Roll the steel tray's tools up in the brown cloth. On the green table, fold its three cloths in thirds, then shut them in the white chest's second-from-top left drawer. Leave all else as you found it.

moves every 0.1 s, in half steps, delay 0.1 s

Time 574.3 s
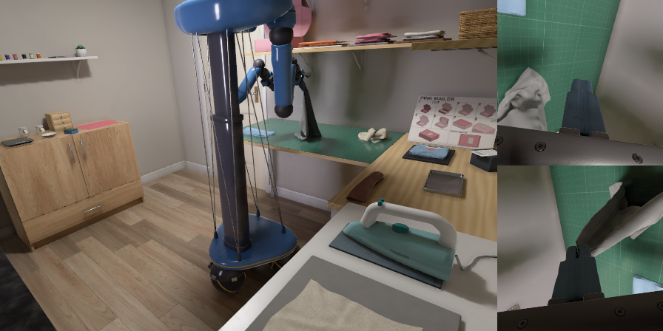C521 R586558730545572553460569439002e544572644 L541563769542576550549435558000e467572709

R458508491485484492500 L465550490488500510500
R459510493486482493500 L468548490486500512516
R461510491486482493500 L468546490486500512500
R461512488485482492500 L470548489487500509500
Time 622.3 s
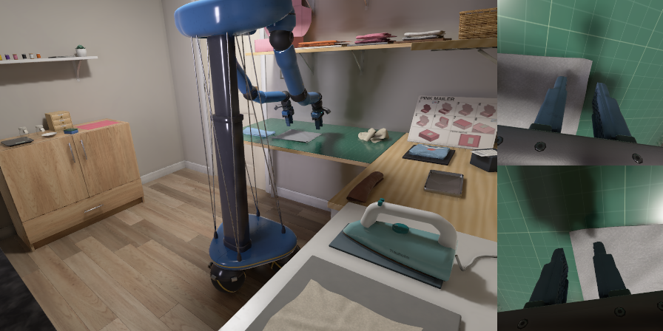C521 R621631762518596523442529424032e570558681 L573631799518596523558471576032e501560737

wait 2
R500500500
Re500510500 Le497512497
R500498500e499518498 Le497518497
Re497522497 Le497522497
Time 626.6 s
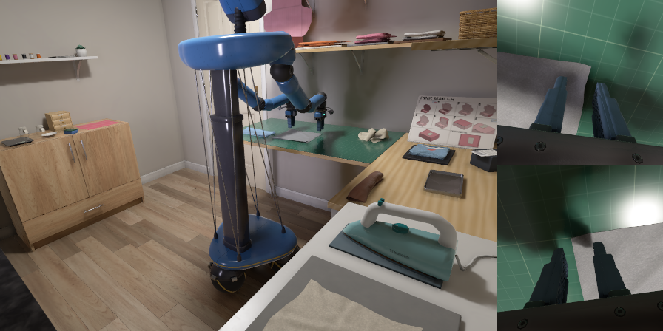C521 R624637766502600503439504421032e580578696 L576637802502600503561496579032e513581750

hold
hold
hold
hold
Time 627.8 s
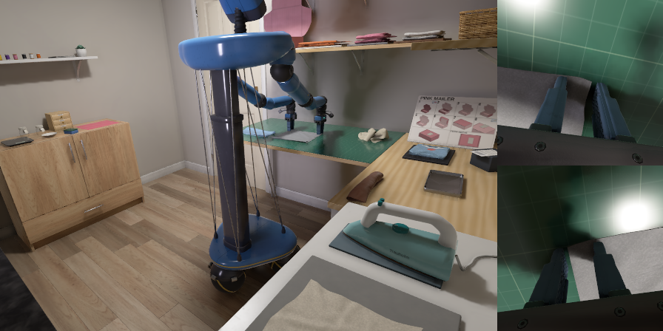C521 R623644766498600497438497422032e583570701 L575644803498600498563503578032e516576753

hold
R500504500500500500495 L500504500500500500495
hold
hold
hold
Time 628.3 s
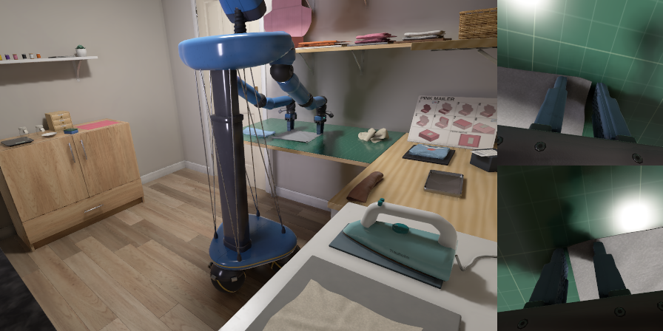C521 R623644766498600498438497422032e583570701 L575644803498600498563503578032e516576753

hold
R501506502500500500497
R501504502500500500494 L501504502500498500494
hold
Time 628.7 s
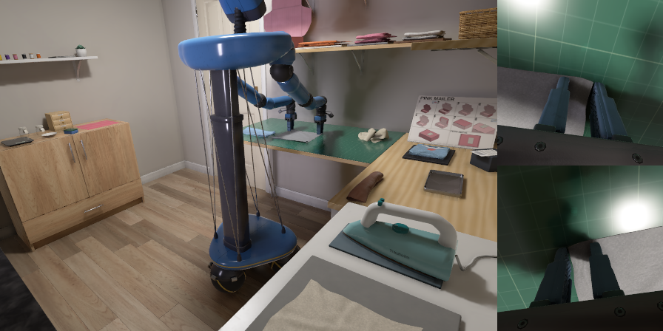C521 R623644766498600497438496422022e583569701 L574644803498600498562503578022e516575753

hold
hold
R500506500500500500494 L501504502500500500494
hold
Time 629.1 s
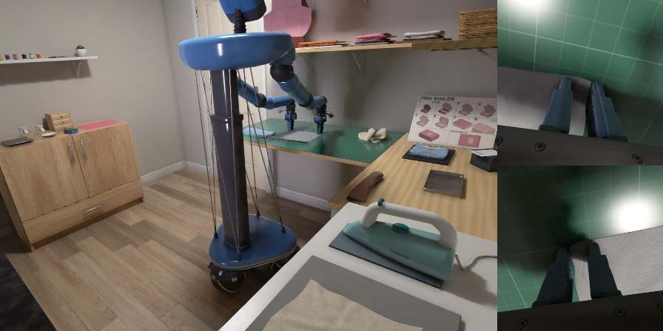C521 R623644766498600497438497422017e583569701 L574644803497600497562504578017e516575753

hold
L501504502
R502506499500500500491 L501504502502500499492
R502506499500500500491 L501504502502500499492
R500506497498500501495
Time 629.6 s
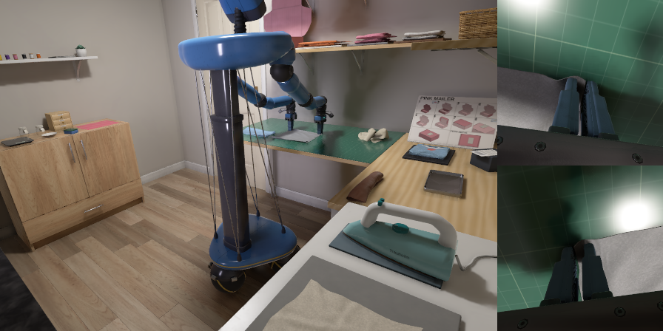C521 R623643766498600498438497422009e583569701 L575643803498600498562503578009e516575753

R500506497498500501495
hold
hold
hold
R500508494499500498490
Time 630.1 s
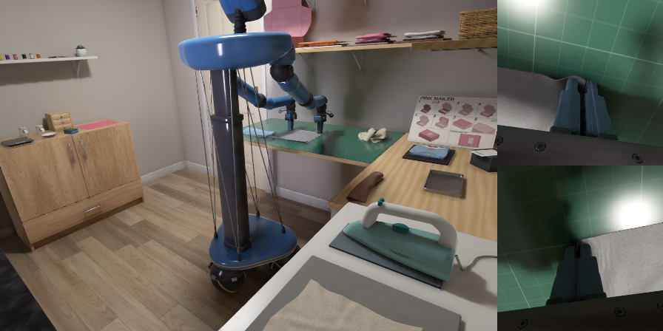C521 R623643767498600498438497422005e583569702 L575643803498600498562503578009e516576753

hold
hold
hold
hold
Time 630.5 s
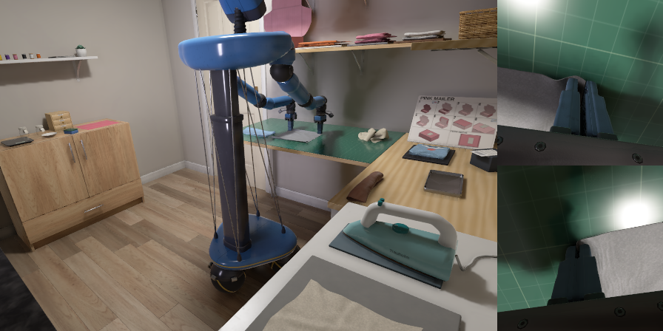C521 R623643766498600498438497422003e583570701 L575643803498600498562503578009e516576753

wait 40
R502504496 L500502500
R502500496500500500500 L500498500
R502498496502500499500 L500496500502500499500
R502496496 L500492500503500497495
R500490494503500495500 L499486498505500496500
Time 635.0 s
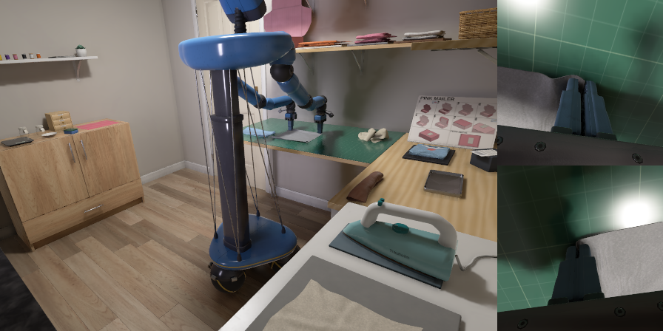C521 R623643766498600499438498422002e582572700 L575643803499600499562502578007e515577752

R499486496506500495500 L499484496506500495500
R496484495506500495500 L499482496506500495500
R496482495506500495500 L496482495506500495500
R497490497505500496500
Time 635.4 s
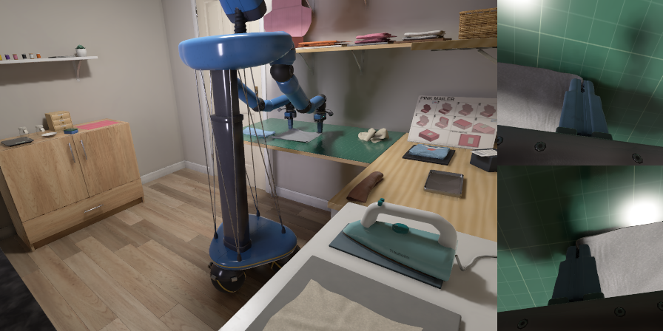C521 R623639765503600503438504422002e579580695 L574639802503600504562495578002e511583749

L499498498
hold
hold
R500498500
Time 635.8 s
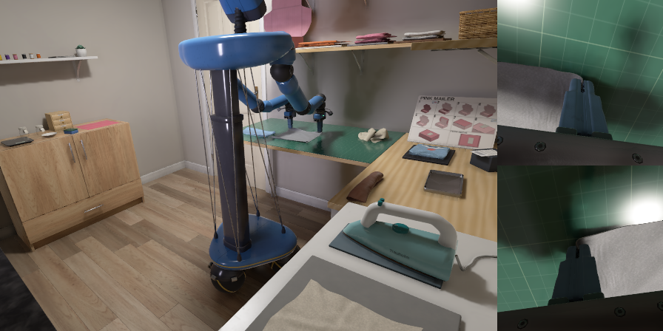C521 R623639765503600504438505422002e578580695 L574638802503600504562495578002e511583748

hold
L499496498
hold
L499498498
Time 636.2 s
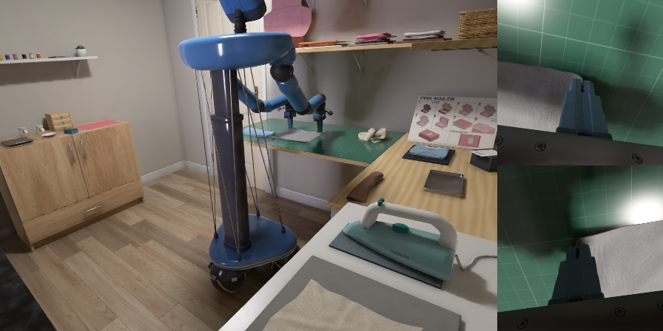C521 R623638765503600504438505422002e578580695 L574638802503600504562495578002e511583748

L499500498
hold
R499496498502500499500 L499496498502500499500
R492476491508500494500 L492476491508500494500
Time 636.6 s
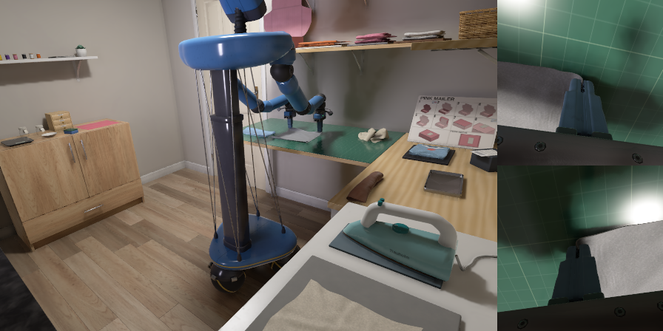C521 R623638765504600505438506422002e578581694 L574638802504600504562494578002e511584748

R486456480512500490500 L486456480512500490500
R481448472515500487500 L481448474517500489500
R480448470517500489500 L481448472517500489500
R478456469515500490500 L478456469514500488500
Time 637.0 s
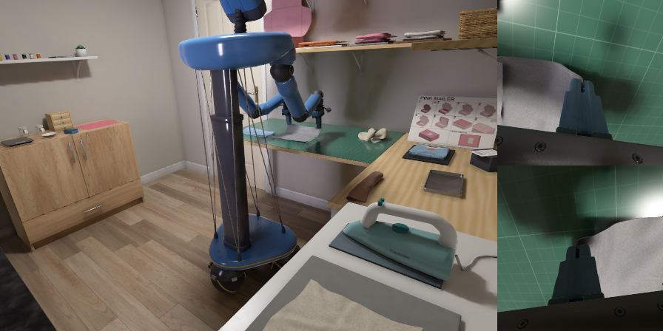C521 R620629761511598514439518423002e573589688 L571629798511598514561482577002e505591742

R476464465512500490500 L477464467512500490500
R473470462511500491500 L474470464512500492500
R475470461511500491500 L475470461512500492500
R473472460511500491500 L473472460511500491500
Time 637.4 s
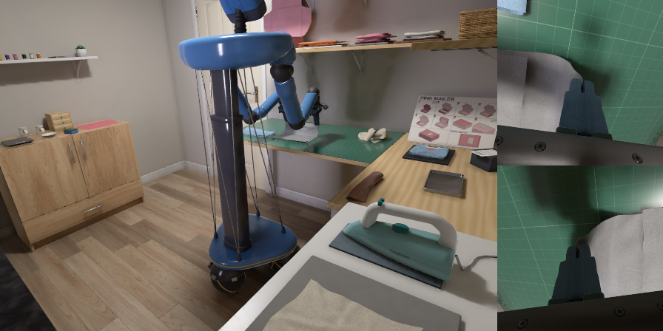C521 R613620752520595525441532426002e566600676 L565620789519595525559468574002e496601732

R472476461511500491500 L472476461511500491500
R471486459508500494500 L472486461508500494500
R471496459 L472496461
R471502459502500499500 L472502461502500499500
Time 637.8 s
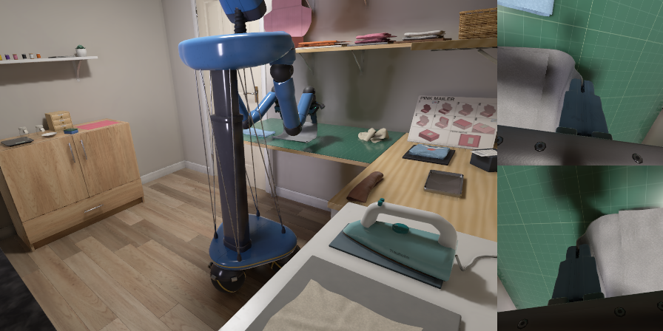C521 R607617743524592530443539428002e560606667 L559616780524592530557461572002e489606725

R472504458502500499500 L473504460
R472506458502500499500 L473506460502500499500
R472508461502500499500 L473508460502500499500
R473516462 L473516462
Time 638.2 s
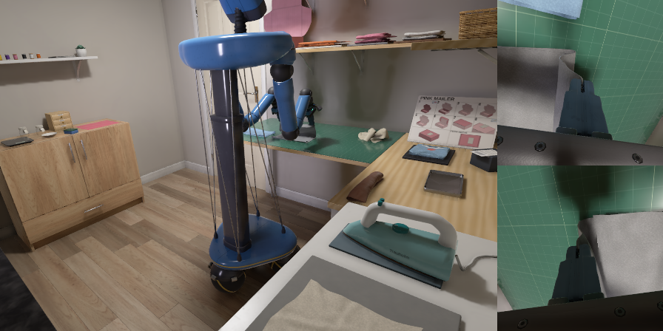C521 R601618734525591532443540428002e554609658 L553618771525591532557460572002e482609718

R474524464498500501500 L474522464
R476528465 L477526467498500501500
R477528467497500503500 L478530469497500503500
R478530469 L478532469497500503500
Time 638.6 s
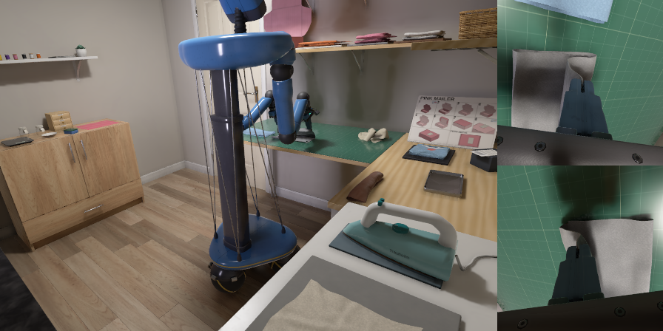C521 R596623727524592531443539428002e550611650 L548623765525592531557460572002e476611714

R478530469498500501500 L478530469497502503500
R480530470497500503500 L480530470497502503500
R479532473497500503500 L481532472497500503500
R479534473497500503500 L481534472497500503500
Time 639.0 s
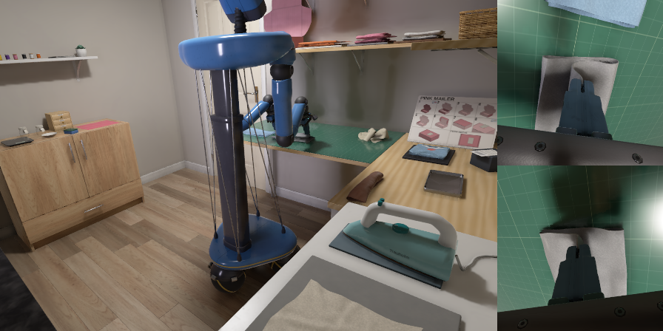C521 R591631720523593529442536427002e544613640 L543631757523593528558464573002e466613708

R482530473497500503500 L482530476497500503500
R489518483 L490518485
L496506495
hold
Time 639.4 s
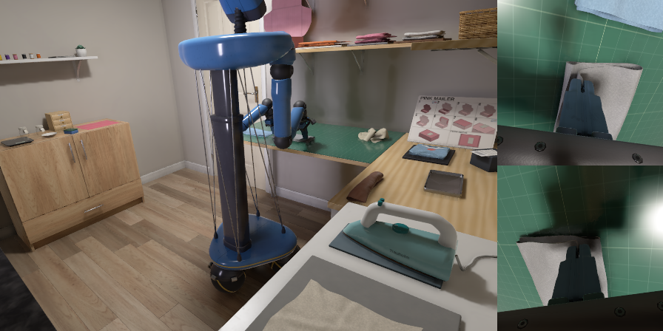C521 R588635716521594527442535427002e542613635 L540635754521594527559465573002e462613706

hold
hold
hold
R500498497
hold
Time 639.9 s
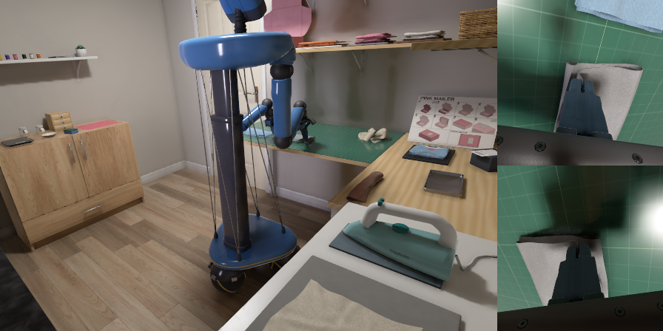C521 R588635716521594527442535426002e542613635 L540635754521594527559465573002e462613706

R500498500
hold
hold
hold
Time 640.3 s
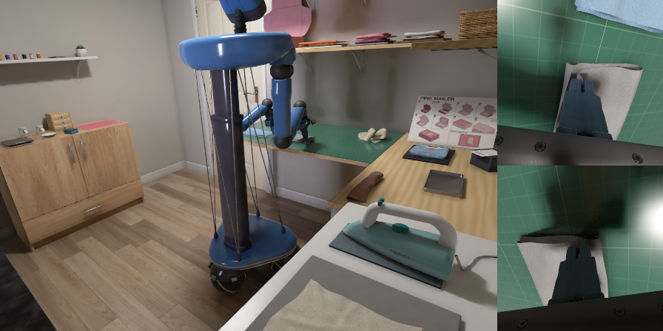C521 R588635716521594527442535427002e542613635 L540635754521594527559465573002e462613706

R499506498498500501500 L500508500498500501500
R497514497497500503500 L501516502497500503500
R497518497497500503500 L501518502497500503500
R497518497497500503511 L500516503497500503511
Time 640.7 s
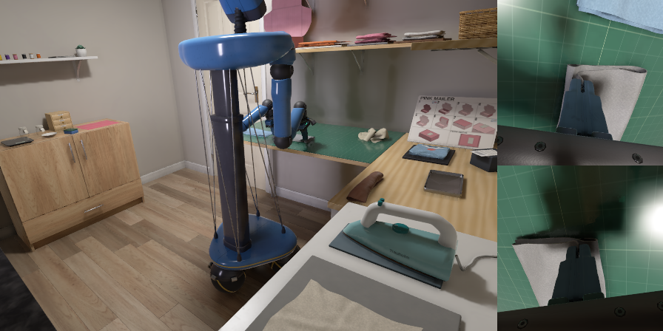C521 R588638715520595526441532426002e542613635 L541638754520595526559468574002e463613706

L498510501
L500502500498500501500
R500500500
hold
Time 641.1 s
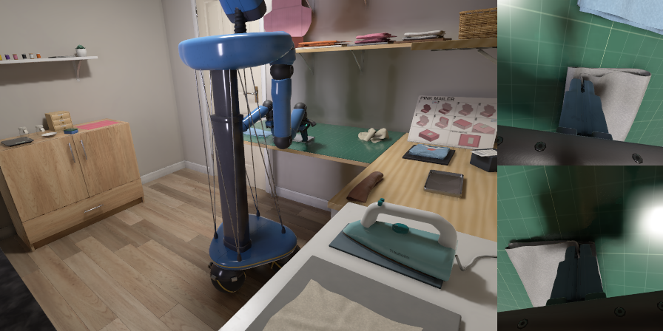C521 R587639715519595525441531426011e542613635 L541639754519595524559469574002e463613707

hold
hold
hold
hold
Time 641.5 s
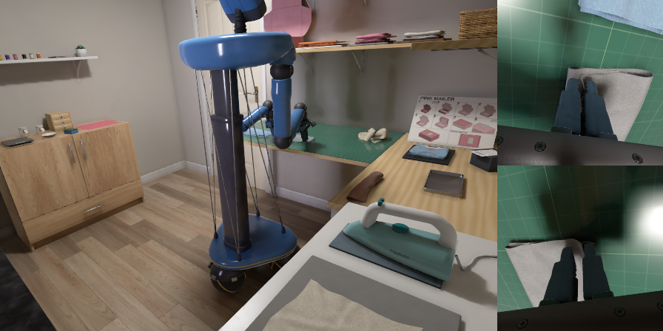C521 R588639715519595525441531426013e542613635 L541639754519595524559469574013e463613707

hold
R500498500498500501513 L500500500500500500513
hold
hold
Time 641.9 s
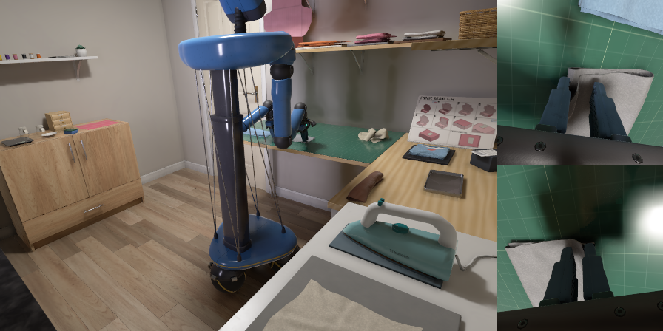C521 R588639715519595524441531425021e542613636 L541639754519595524559469574026e463613707

hold
R499500498 L499498498
R491498489 L491498489
R485496479 L485496479
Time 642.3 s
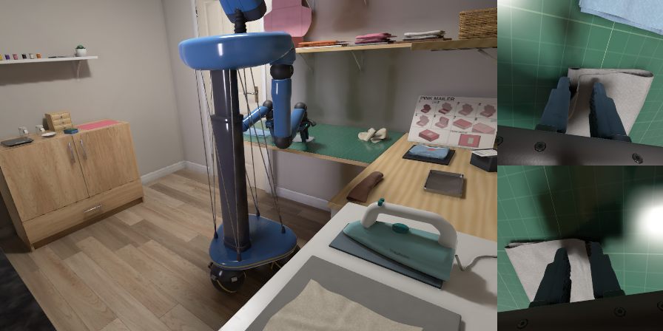C521 R587639714519595524441531425026e541613635 L540639753519595524559469574026e462613706

R481492474 L481490474
R481484477502500499500 L481484477502500499500
R486470483506500495500 L486472483506500495500
R492458491511500491503 L494458492511500491503
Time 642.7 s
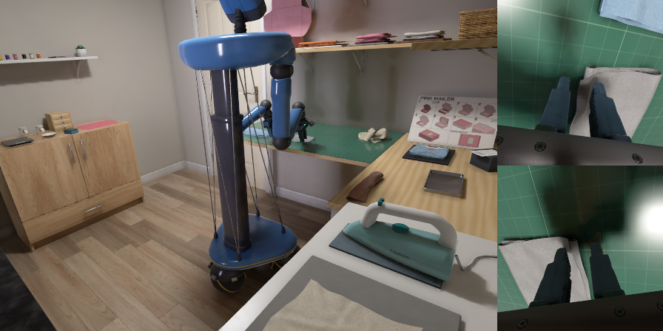C521 R583635710521594526441533426026e539613629 L536635749521594526559466574026e457613704

R503452503515500487500 L503452503515500487500
R510452512517500486506 L510450512517500486506
R516454518518500487500 L514452517517500486500
R517458520518500487500 L516458518517500489500
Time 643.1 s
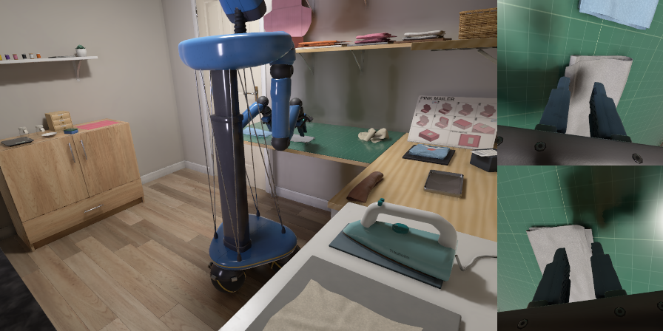C521 R585624712530588538445548431032e538613627 L538624751530588537555452569032e456613703

R510474512511500491500 L510474512512500492500
hold
hold
hold
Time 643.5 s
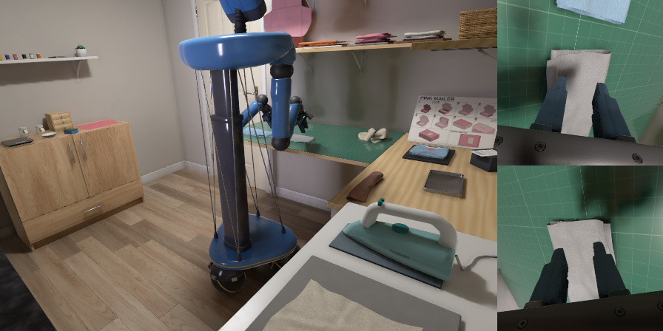C521 R586621713533585542447553434032e538613627 L539621752533585542553447566032e456613704

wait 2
B500498500
B500491500
L500500500 B500481500
B500471500
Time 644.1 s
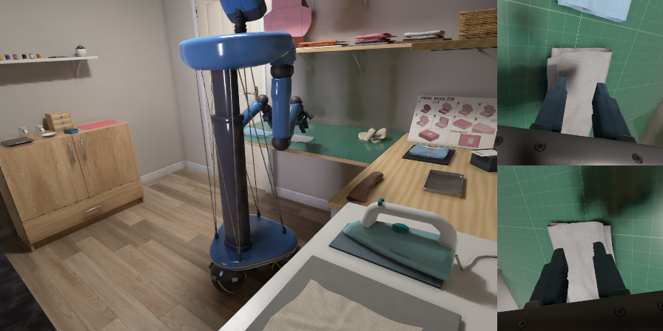C521 R587621712533585541448553433032e539613626 L540621751533585542553447566032e457613703

B500462500
B501455500
B501450500
B501447500
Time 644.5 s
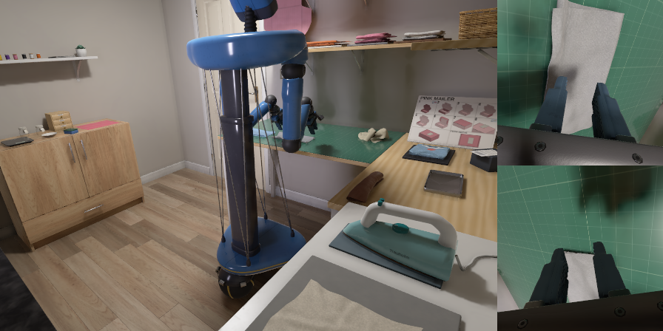C521 R604621698533585542447553434032e555613612 L557621737533585542553447566032e473613689

B500445500
R500498500 B500444500
B500446500
B501449500
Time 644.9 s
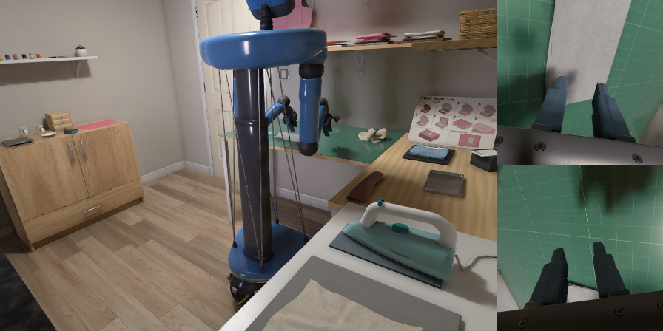C521 R622621683533585542447553434032e574613596 L575621722533585542553447566032e492613673

B501454500
B500461500
B500469500
B500478500
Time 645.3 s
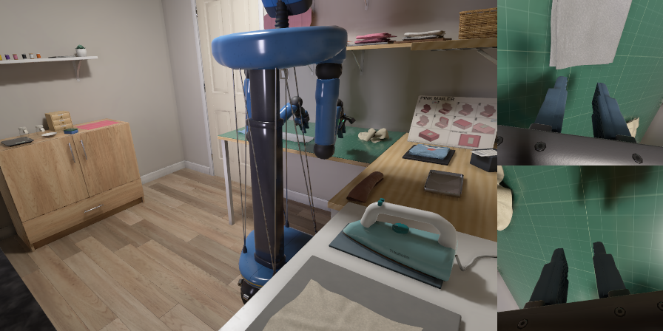C521 R637621671533585542447553434032e588613585 L590621710533585542553447566032e506613661

B500488500
hold
hold
hold
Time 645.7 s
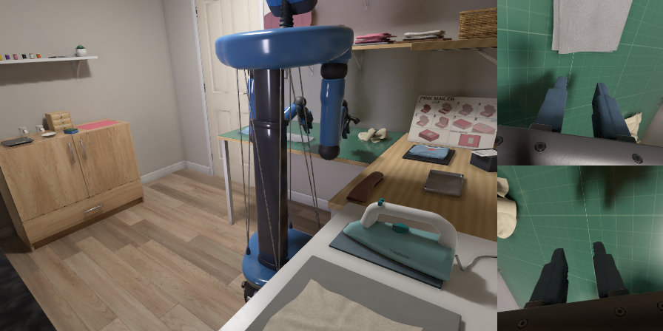C521 R639621669533585542447553434032e591613583 L592621708533585542553447566032e508613659

hold
hold
R526502518497508505500 B500500500
R547502539492516509500
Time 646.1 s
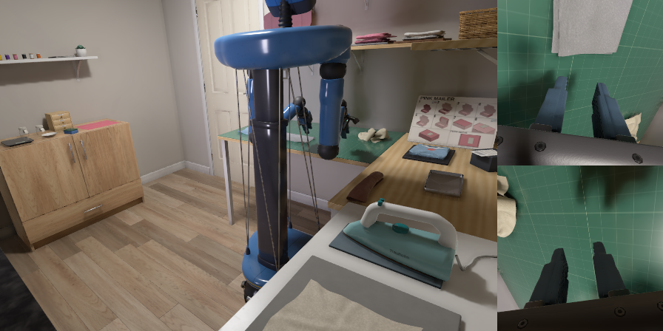C521 R640621671533586540445552434032e592613586 L591621708533585542553447566032e508613660

R553502550491518511500
R553502550489518512500
R553502544489518512500
R552502542491518511500
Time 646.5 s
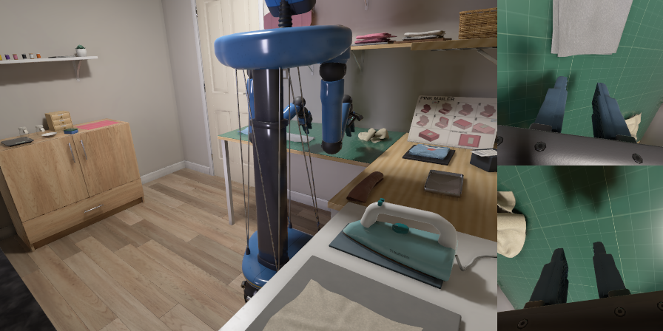C521 R651622680530591530434542438032e599612601 L591621709533585542553447566032e508613660

R553502544491518511500
R552500545491518511500
R550502547491518511500
R552508545491518511500
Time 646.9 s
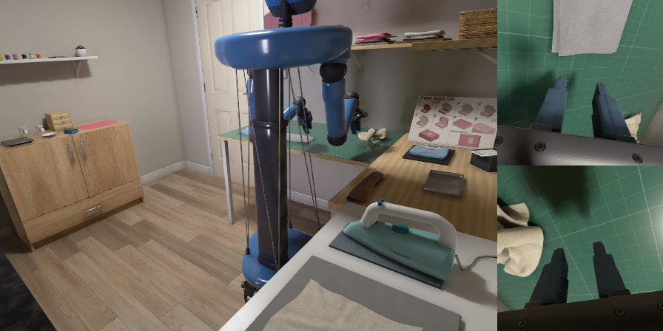C521 R662623690525595519422532446032e610608618 L591621708533585542553447566032e508613660

R552514545492520512500
R549520545493522514500
R549526545492522515500
R549528545493522516503
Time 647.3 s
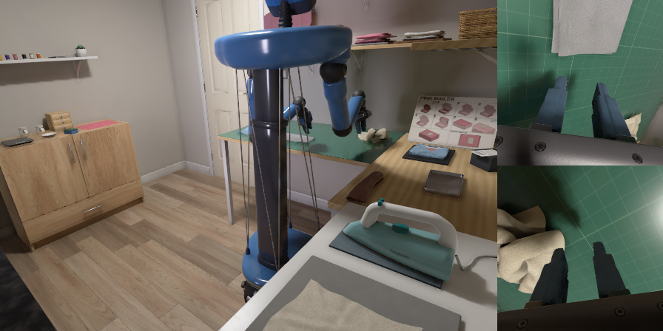C521 R675627702516598508411518459032e623597635 L591621708533585542553447566032e508613660

R547528546495522515500
R545526543495522515500
R526516525
R509504508500504503500
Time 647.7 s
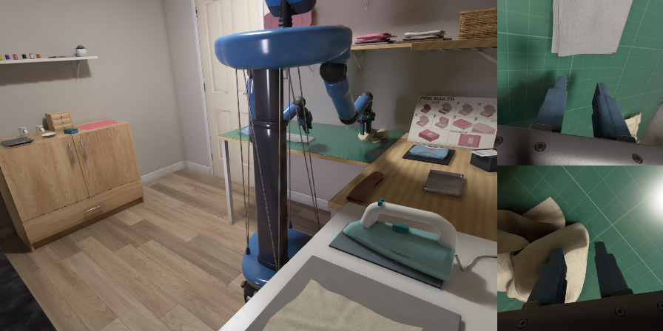C521 R684633710506600502404506471035e633584645 L591621709533585542553447566032e508613660

hold
R499498498502500499500
hold
hold
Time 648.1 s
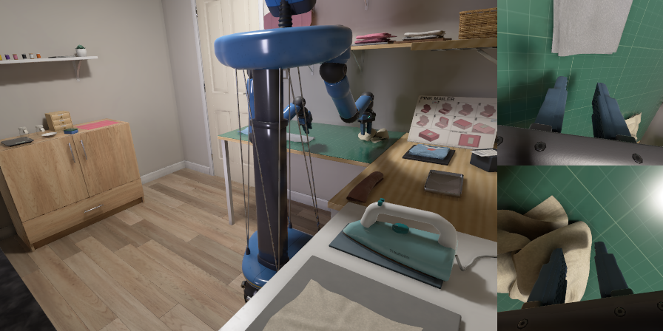C521 R684633710506600502404507472035e633584645 L591621708533585542553447566032e508613660

hold
R498512501498510501500
R497526503500522503500
R497530503498526504500
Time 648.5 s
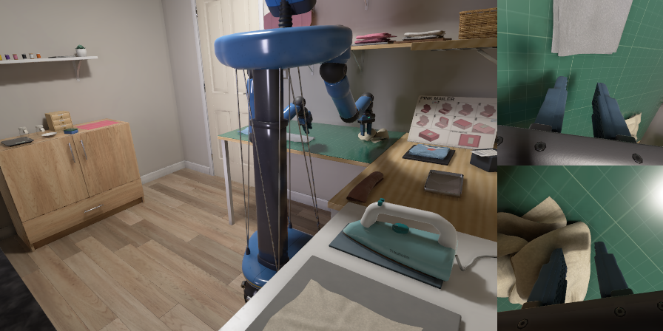C521 R684636710505600501402506480035e633584645 L591621708533585542553447566032e508613660

R497530503498524504500
R498526504500514503500
R498522501
R500518500
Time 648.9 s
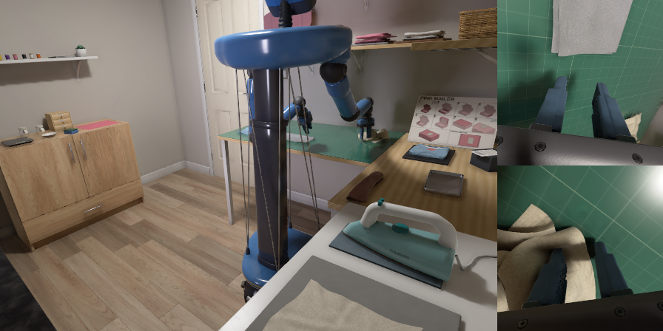C521 R683642711503600500400503491035e634583646 L591621708533585542553447566032e508613660

R500518500
R500510500
hold
hold
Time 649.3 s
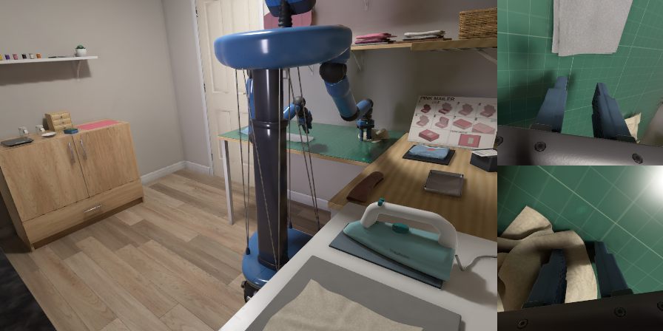C521 R683643711504600500400504491035e634582646 L591621708533585542553447566032e508613660

hold
R499506498501500502493
hold
hold
hold
